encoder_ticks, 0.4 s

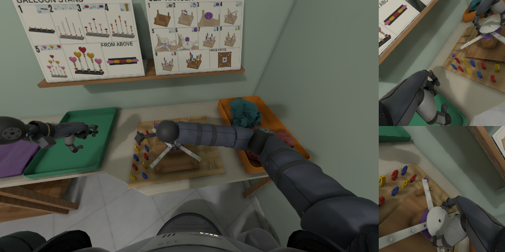R joints 63 6 -81 103 27 -100 74, 476 74 136, 2 -12 -99, 99 15 0, 71, tips 15 6 124, 24 90 125, 6 93 125, -10 43 56, -22 42 51. L joints 110 101 -115 118 86 -49 -4, 425 422 190, 1 0 -100, -93 37 -1, 30, tips 16 -16 107, 16 -78 107, 7 -43 74, -10 -40 66, -21 -39 60. Torso joints 707. Base. Head 0 49. Camera 128 0 635, 66 0 -75, 0 -100 0
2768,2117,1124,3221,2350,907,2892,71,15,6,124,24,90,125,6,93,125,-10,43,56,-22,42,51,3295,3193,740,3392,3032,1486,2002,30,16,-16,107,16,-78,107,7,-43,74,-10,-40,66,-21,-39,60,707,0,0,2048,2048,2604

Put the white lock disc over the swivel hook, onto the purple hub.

2766,2117,1123,3220,2349,909,2892,56,16,16,124,23,85,125,6,87,125,-10,42,56,-21,41,51,3295,3193,740,3393,3031,1486,2002,30,15,-16,107,16,-78,107,7,-44,73,-10,-40,66,-21,-39,60,707,0,0,2048,2048,2604
